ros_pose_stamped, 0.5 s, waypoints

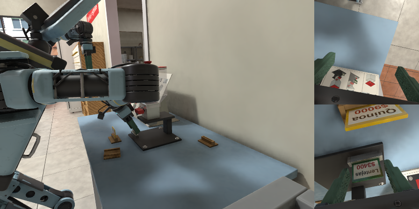R 448 -95 45, 47 1 -88, -1 100 1, 62. L 333 275 315, 0 0 -100, 0 100 0, 110. Base. Camera 207 -829 338, 43 87 -24, 89 -45 -4
right_pose: {position: {x: 0.4479, y: -0.0948, z: 0.0452}, orientation: {x: -0.003, y: 0.970, z: 0.004, w: 0.242}}
right_gripper: {position: 0.0618}
left_pose: {position: {x: 0.3331, y: 0.2754, z: 0.3148}, orientation: {x: 0.000, y: 1.000, z: 0.000, w: 0.000}}
left_gripper: {position: 0.1100}
base: {forward: 0.0000, left: 0.0000, turn_left: 0.000}

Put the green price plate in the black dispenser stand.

right_pose: {position: {x: 0.4411, y: -0.0949, z: 0.0584}, orientation: {x: -0.003, y: 0.970, z: 0.003, w: 0.243}}
left_pose: {position: {x: 0.3330, y: 0.2755, z: 0.3148}, orientation: {x: 0.000, y: 1.000, z: 0.000, w: 0.000}}
